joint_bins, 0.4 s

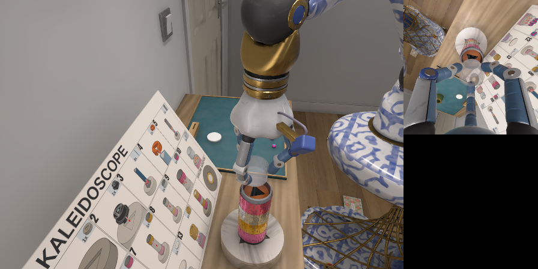R joints -56 35 17 67 -10 80 43, 282 497 1042, 0 0 -100, 88 48 0, 42, tips 0 -27 146, 25 16 146, -26 15 146. Torso joints 499. Base. Camera 158 806 1364, 49 -63 -61, -81 -58 -5

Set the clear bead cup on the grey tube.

124 131 128 129 127 124 133 49 128 128 128 128 128 128 128 128 128 128 128 128 128
